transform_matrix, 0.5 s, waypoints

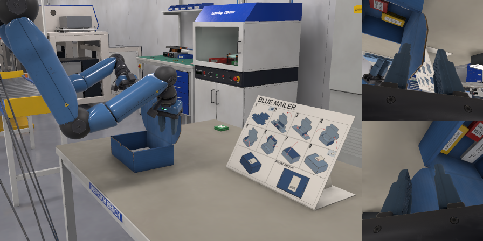R 553 -162 969, 22 37 -90, -65 75 15, 34. L 598 234 1008, 14 -69 -71, 97 24 -4, 34. Base. Camera -67 -1380 1342, 47 85 -24, 87 -49 -1
right matrix: -0.731 -0.647 0.216 0.553 -0.554 0.747 0.367 -0.162 -0.399 0.149 -0.905 0.969; gripper: 0.034
left matrix: -0.202 0.970 0.138 0.598 0.685 0.240 -0.688 0.234 -0.700 -0.045 -0.712 1.008; gripper: 0.034
base: 0.000 0.000 0.000

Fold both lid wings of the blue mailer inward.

right matrix: -0.229 -0.962 0.147 0.597 -0.687 0.266 0.676 -0.185 -0.690 0.054 -0.722 1.005
left matrix: -0.204 0.969 0.138 0.599 0.685 0.242 -0.688 0.234 -0.700 -0.046 -0.713 1.007
